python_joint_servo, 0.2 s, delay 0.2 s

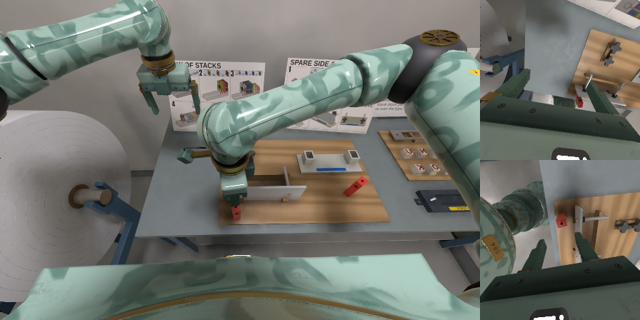R joints 95 10 -101 118 116 -95 39, 288 9 1094, -1 0 -100, 99 12 -1, 56. L joints 92 30 -87 83 127 -114 90, 518 167 1156, -1 1 -100, -1 -100 -1, 110. Torso joints 468. Base. Camera 101 -2 1494, 57 -2 -82, -3 -100 0
right.servo_j([1.650, 0.182, -1.759, 2.055, 2.032, -1.666, 0.685])
right.gripper.move(0.056)
left.servo_j([1.614, 0.529, -1.523, 1.440, 2.225, -1.998, 1.566])
left.gripper.move(0.110)
torso.move(0.468)
base.move(0.000, 0.000, 0.000)

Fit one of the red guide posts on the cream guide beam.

right.servo_j([1.715, 0.173, -1.773, 2.082, 2.047, -1.632, 0.699])
left.servo_j([1.670, 0.544, -1.554, 1.474, 2.260, -1.992, 1.582])
torso.move(0.423)
